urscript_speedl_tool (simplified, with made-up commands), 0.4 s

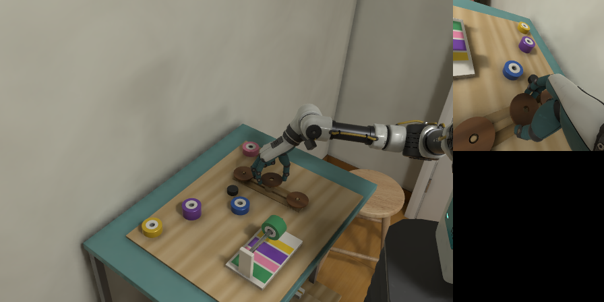R 154 953 1068, 3 99 -11, -100 1 -10, 61, tips 15 9 124, 24 84 125, 6 84 125, -10 41 58, -22 40 53. Base. Camera 1021, 1 62 78, 100 -2 0

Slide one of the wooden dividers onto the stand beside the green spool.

speedl(in_tool([0.101, -0.016, -0.029, 0.26, 1.18, 1.14]), a=5)
rq_move(133)
set_thumb([0.000, 0.000, 0.000])
set_index([0.000, 0.000, 0.000])
set_middle([0.000, 0.000, 0.000])
set_ring([0.000, 0.002, -0.003])
set_little([-0.001, 0.002, -0.005])
set_base([0.000, 0.000, 0.000])
